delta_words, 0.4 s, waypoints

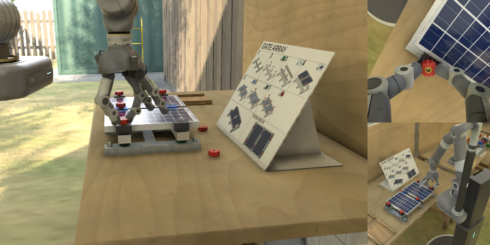R -156 248 1056, 0 100 0, 74 0 67, 19, tips 0 -23 175, 30 112 168, 0 20 177, -30 112 168. Base. Camera 348, 0 25 97, 100 1 0

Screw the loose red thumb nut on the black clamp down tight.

R down 1 cw 46 close 15t500524489i500488506m500464481r500491505 B500500500
